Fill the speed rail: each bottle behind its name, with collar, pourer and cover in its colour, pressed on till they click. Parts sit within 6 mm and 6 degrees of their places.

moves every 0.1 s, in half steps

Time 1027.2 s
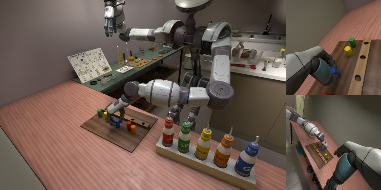C531 R443544542500600499489499401119t521486652i530630654m506630655e454565651 L453660428501600500595499533022t521464654i534422655m509422655e589605408

Lt501493498i500506498m500505498
Lt501487497i499507498m500506497
hold
L500490500t501487497m499506498
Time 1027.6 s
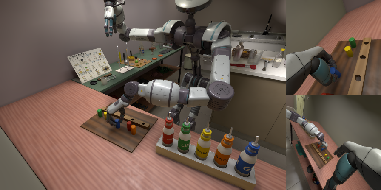C531 R443544542500600499489499401119t521486652i530630654m506630655e454565651 L453660428501600500595499533020t521464654i534423655m509423655e589605408

L501466498e499478493
L510440498e505466485
L527420500i499507499m500506498e518462478
L552418504500498500500e536466473
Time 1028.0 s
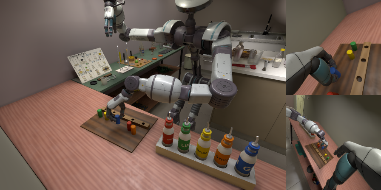C531 R442544542500600499489499401119t521486652i530630654m506630655e454565651 L455649429501600500595499532020t521464653i533423655m508424655e590599405

L575424502500494500500e555468472
L591440501501492498500e570474472
L601456499501490498500e580480475
L606464495501490498500e588480477
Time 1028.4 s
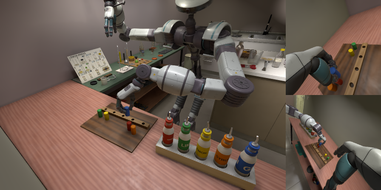C531 R443544542500600499489499401119t521486652i530630654m506630655e454565652 L473636429500600500593500538020t521464654i534424655m509424655e605594399

L606470486501490498500e591478479
L604468476501490498500e595476481
L603468469501490498500e597474486
L601466464501490498500e598470491
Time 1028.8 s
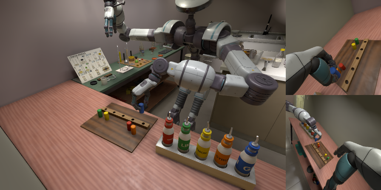C531 R443544542500600499489499401119t521486652i530630654m506630655e454565651 L495629425500600499590501544020t521464654i534424655m509424655e625589396

L599466460501490498500e601466495
L596466456501490498500e601464499
L595466454501490498500e603462505
L594464451501490498500
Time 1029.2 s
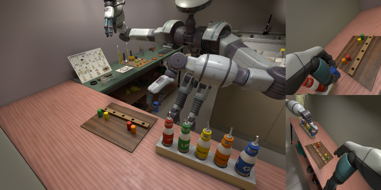C531 R443544542500600499489499401119t521486652i530630654m506630655e454565652 L515621417500600499586501551020t521464654i534424655m509424655e648582396

L593464448501490498500
L591466448501492498500
L590466447501492498500
L589464444501490498500
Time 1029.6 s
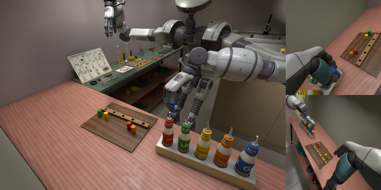C531 R443544542500600499489499401119t521486652i530630654m506630655e454565652 L535614406500600500583500556020t521464654i534424655m509424655e670574401

L589464444501490498500
L588464441501490498500
L586466440500490500500
L584464439500490500500
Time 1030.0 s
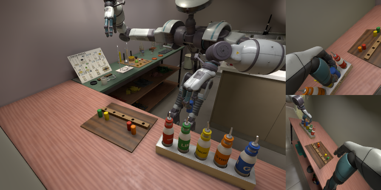C531 R443544542500600499489499401119t521486652i530630654m506630655e454565652 L554606394500600500578500562020t521464654i534424655m509424655e689565410

L584466439501490498500
L582466436501490498500
L579466432498490499500
L576464429498490499500
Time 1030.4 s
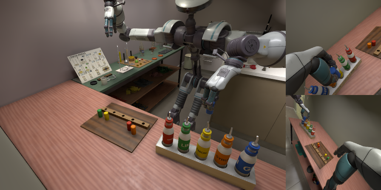C531 R443544542500600499489499401119t521486652i530630654m506630655e454565652 L572598381500600500574499568020t521464654i534424655m509424655e704558420

L575464426500490500500e541486534
L569466421500490500500
L561468414500490500500
L552472410501490498500
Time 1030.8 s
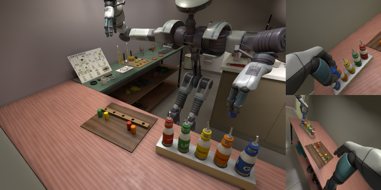C531 R443544542500600499489499401119t521486652i530630654m506630655e454565651 L587591365500600501569499573020t521464654i534424655m509424655e710555426

L548476405499490497500
L541488411498492499500i499507497m500505498
L534506423498494499500
L524522447498496499500
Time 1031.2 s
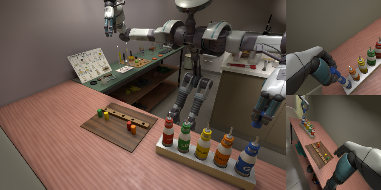C531 R443544542500600499489499401119t521486652i530630654m506630655e454565651 L597588346501600501564499577020t521464654i534424655m509424655e709555424

L511530474
L504526493
L500514500
hold
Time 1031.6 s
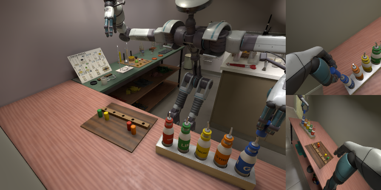C531 R443544542500600499489499401119t521486652i530630654m506630655e454565651 L599593343501600501564499577020t521464654i534424655m509424655e709555425

hold
hold
L498506499502500501500
L498512499504500502500
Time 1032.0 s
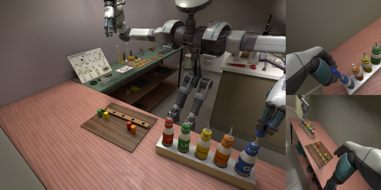C531 R443544542500600499489499401119t521486652i530630654m506630655e454565651 L598594343501600501564499577020t521464654i534424655m509424655e709555425

L498528499
L500542500
L500548500
L500546500
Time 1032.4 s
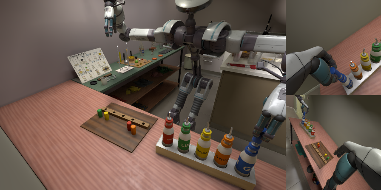C531 R443544542500600499489499401119t521486652i530630654m506630655e454565651 L598601343500600502564498577020t521464654i534424655m509424655e710555425

L500540500
L500530500
L500516500
hold
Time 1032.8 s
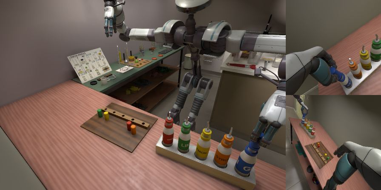C531 R443544542500600499489499401119t521486652i530630654m506630655e454565651 L598607343500600501564499577020t521464654i534424654m509424655e710554425

hold
L500504500
L500506500t502484496i499508498m500506498
L500518500t503473491i498514495m499511495
L500532500t504466487i497517494m499515494
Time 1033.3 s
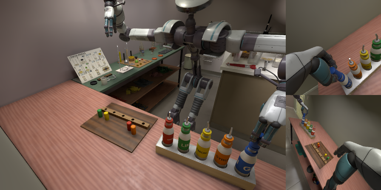C531 R443544543500600499489499401119t521486652i530630654m506630655e454565651 L598608343500600501564499577018t521463653i534424654m509424654e710554425

L500540500502500501500
L501546498t504465487i497517494m499517493
L499546497t505463485i497518493m499518492
L499542497t505462485i497519493
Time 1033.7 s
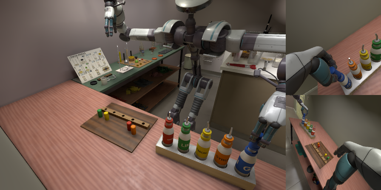C531 R443544543500600499489499401119t521486652i530630654m506630655e454565652 L598609343498600500563501577018t521463653i534425654m509425653e710554426

L501524498501500498500
L501506498499500502500e506504505
L501496498
L500490500t505463486i497517494m499517493
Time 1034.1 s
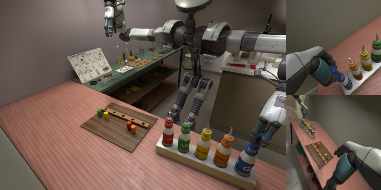C531 R443544542500600499489499401119t521486652i530630654m506630655e454565652 L598608343498600500563502577018t521463653i534425654m509424654e711555427

Lt505465487i497516494m499516493
L499492502t504468488i497515494m499515493
L500494500t504470489i497514495m498515494
Lt503472490m498514494
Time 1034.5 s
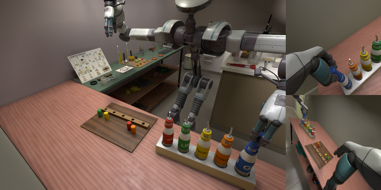C531 R443544542500600499489499401119t521486652i530630654m506630655e454565652 L598607343498600500563502577018t521463653i534425654m509424654e711555427

Lt503473491i497513496m499513495
hold
L503500504497500501500
L504500506t503475492
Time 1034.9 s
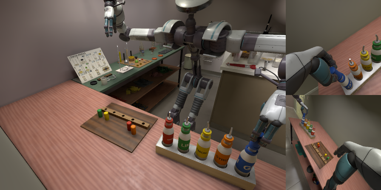C531 R443544542500600499489499401119t521486652i530630654m506630655e454565652 L598607343497600499563503577018t521463653i534424655m509424655e712554427

L504504504497500501500i498513496m499512495
L501506503
L500506500i498512496
L500504500
hold
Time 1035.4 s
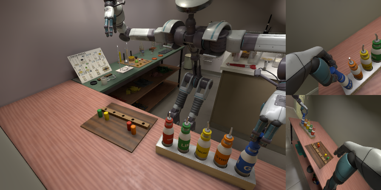C531 R443544542500600499489499401119t521486652i530630654m506630655e454565652 L599608343497600498563504577018t521463653i535425655m509424655e713554428

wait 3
Lt502483495i498508497m499508496
Lt500496499i500502499m500502499
Lt500501500i500499500m500499500
hold
Li500499500m500499500
Lt500500499i500499500m500499500
Lt500503500i500496500m500496500
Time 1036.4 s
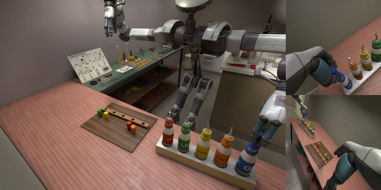C531 R443544542500600499489499401119t521486652i530630654m506630655e454565652 L599608343497600498563503577023t521466653i535422655m509422655e713554428

Lt501507500i500490500m500491500
Lt501509500i499490500m500489500
Lt501505500i499493500m500493500
Lt500501500i499498500m500498500
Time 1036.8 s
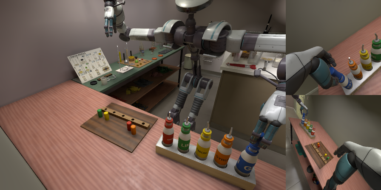C531 R443544542500600499489499401119t521486652i530630654m506630655e454565652 L599608343497600498563503577041t522473653i534412655m509412655e713554428

Lt500498500
L500492500
L500470500
L499450502
L496438512
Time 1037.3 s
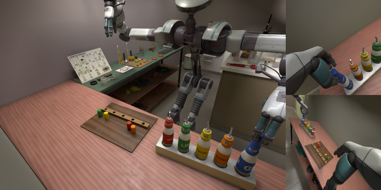C531 R443544542500600499489499401119t521486652i530630654m506630655e454565652 L599603344497600498563503577039t522472653i534413655m509412654e713554428

L490444529500502500500
L480462557500504500500
L469486583501506498500
L462504597501508498500
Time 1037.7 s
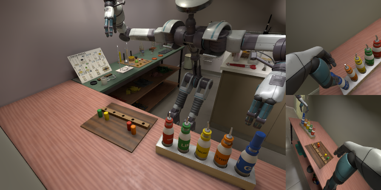C531 R443544542500600499489499401119t521486652i530630654m506630655e454565652 L595594352497600498565504576039t522472653i534413655m509412654e714553429

L454516600501508498500e502504501
L443522595501508498500e488512487
L432524587503510499500e473516473
L423526578503510499500
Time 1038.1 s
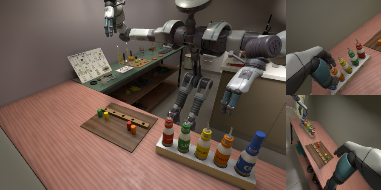C531 R443544542500600500489500401119t521486652i530630654m506630655e454565651 L582598375498600498570503571039t522472653i534413655m509412654e712554427

L417526572502510501500
L414526569500508500500
L413524566501508498500
L409524564501510498500
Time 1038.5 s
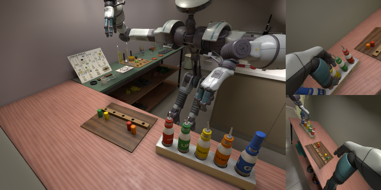C531 R443544542500600500489500401119t521486652i530630654m506630655e454565651 L564604389499600498574502567039t522472653i534413655m509412654e699561416

L409526561501510498500
L406526558500508500500e405538448
L405524555500508500500e399536451
L403522554500508500500e395538456
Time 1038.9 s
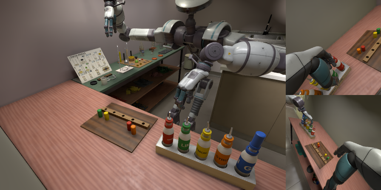C531 R443544542500600500489500401119t521486652i530630654m506630655e454565651 L544609401499600499578501562039t522472653i534413655m509412654e679569404

L402526552500510500500e389542462
L401524549500510500500e388538468
L399524545502508501500e385538475
L397522540500508500500e384534482
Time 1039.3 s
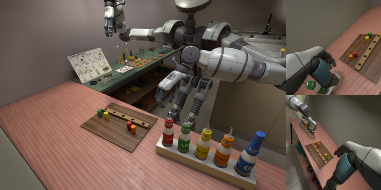C531 R443544542500600500489500401119t521486652i530630654m506630655e454565651 L522614411500600500582500557039t522472653i534413655m509412654e655578397

L396526533500510500500e385532489
L393524522500510500500e389528493
L392524510500508500500
L394530498500508500500
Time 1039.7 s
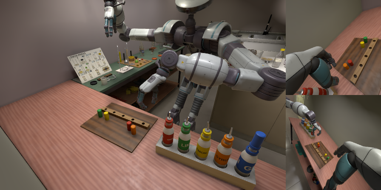C531 R443544542500600500489500401119t521486652i530630654m506630655e454565651 L500620416501600500586499551039t522472653i534413655m509412654e630584395

L402544491499508502500
L420568489499506502500
L440586490e460538513
L463596493e480538512
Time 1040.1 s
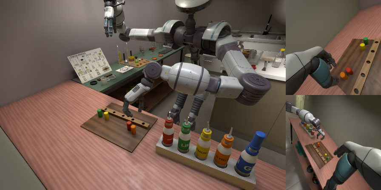C531 R443544542500600500489500401119t521486652i530630654m506630655e454565651 L482633414502600500588498547039t522472653i534413655m509412654e615591397

L480590495e495536511
L493574496
L499546497
L501522498
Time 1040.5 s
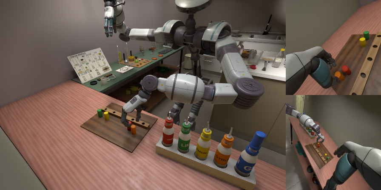C531 R443544542500600499489499401119t521486652i530630654m506630655e454565651 L479648413501600500588499547039t522472653i534413655m509412654e614597399

hold
hold
L502514501
L504528500
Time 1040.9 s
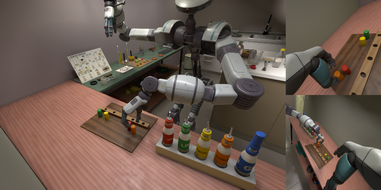C531 R443544542500600499489499401119t521486652i530630654m506630655e454565651 L479650413501600500588499548039t522472653i534413655m509412654e614598399

L504538500
L501536498
L500536500
L499530502
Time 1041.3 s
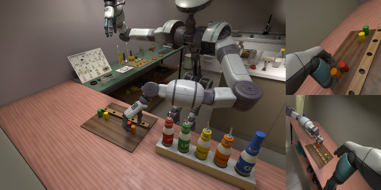C531 R443544542500600499489499401119t521486652i530630654m506630655e454565651 L480658413501600500588499547039t522472653i534413655m509412654e615602400

L499518502
hold
hold
hold
Lt500497500i500504500m500503500
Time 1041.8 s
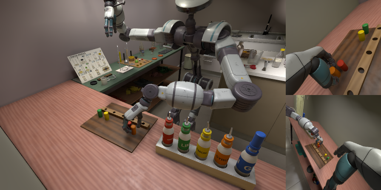C531 R443544542500600499489499401119t521486652i530630654m506630655e454565651 L480660414501600500588499548038t522472653i534413655m509412654e615603401

Lt500494500i500507500m500507500
Lt500491500i500510500m500510500
Lt500489500i500506500m500511500
Li500506500m500505500
